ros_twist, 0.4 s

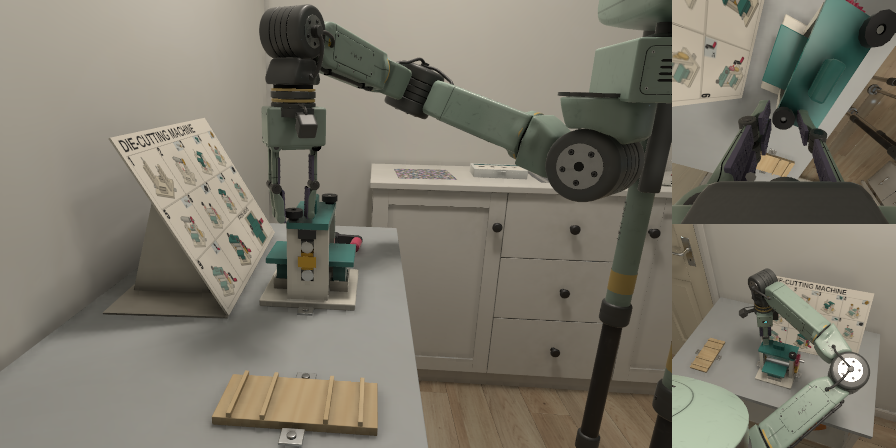R 670 145 941, 0 0 -100, -85 -52 0, 34. Base. Camera 452 811 1118, 21 -94 -28, -97 -23 2

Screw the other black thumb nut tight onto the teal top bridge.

twist: {linear: {x: 0.001, y: 0.002, z: 0.001}, angular: {x: 0.00, y: 0.01, z: 2.05}}
gripper: {position: 0.034}
cmd_vel: {linear: {x: 0.000, y: 0.000}, angular: {z: 0.000}}
